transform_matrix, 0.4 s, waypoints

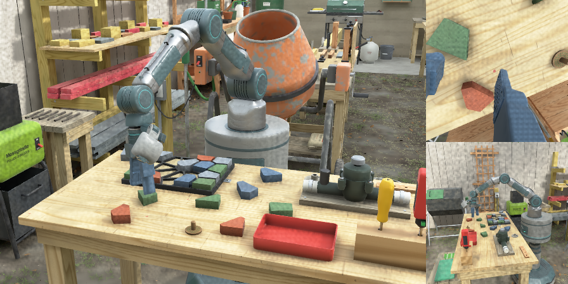R 672 -251 75, 13 12 -98, 77 62 18, 71. Base. Camera 1851 46 625, -94 -9 -33, -10 100 -1
matrix: -0.629 0.766 0.132 0.672 0.777 0.618 0.120 -0.251 0.011 0.178 -0.984 0.075; gripper: 0.071
base: 0.000 0.000 0.000

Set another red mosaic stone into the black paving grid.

matrix: -0.874 0.476 0.093 0.730 0.485 0.857 0.171 -0.284 0.002 0.195 -0.981 0.068; gripper: 0.072
